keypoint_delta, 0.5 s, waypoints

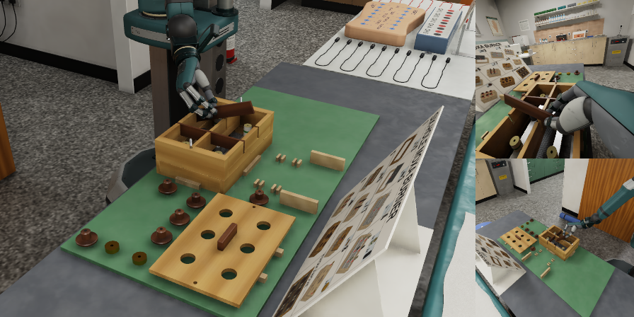R -42 554 1096, 64 67 -38, -51 0 -86, 1, tips 16 40 124, 24 55 126, 6 56 125. Base. Camera 664, 2 53 85, 100 -3 0

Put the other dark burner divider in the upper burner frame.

R505505503497499497502499504t501508497i498494498m500497499 B500500500
